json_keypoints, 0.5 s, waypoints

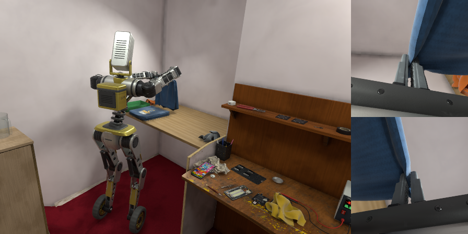R 710 -133 1174, 97 -12 -21, 20 -9 98, 7. L 785 44 1172, 97 -12 -21, -20 9 -98, 7. Base. Camera -1232 -868 1492, 90 31 -32, 34 -94 6
{"right": {"points": [593.0, -119.3, 1199.3, 706.9, -132.0, 1161.3, 712.2, -134.4, 1187.3]}, "left": {"points": [668.7, 57.4, 1197.3, 782.6, 44.8, 1159.2, 787.9, 42.4, 1185.3]}, "base": [0.0, 0.0, 0.000]}

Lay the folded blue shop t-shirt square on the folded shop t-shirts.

{"right": {"points": [455.1, -52.6, 1099.7, 563.4, -67.8, 1048.6, 571.4, -71.4, 1073.3]}, "left": {"points": [530.4, 123.6, 1099.1, 638.4, 108.9, 1047.1, 646.7, 105.3, 1072.2]}}
